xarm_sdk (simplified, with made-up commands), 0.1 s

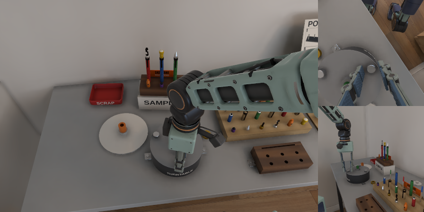R 361 -44 90, 1 0 -100, -48 88 0, 37. Base. Camera 183 225 695, 45 -47 -76, -73 -68 -2
arm.set_servo_cartesian([360.9, -44.2, 90.0, -180.0, 0.3, -151.5])
arm.set_gripper_position(225)
base.move(0.0, 0.0, 0.0)

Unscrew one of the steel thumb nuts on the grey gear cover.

arm.set_servo_cartesian([360.9, -44.2, 89.8, -179.9, 0.3, -151.5])
arm.set_gripper_position(0)
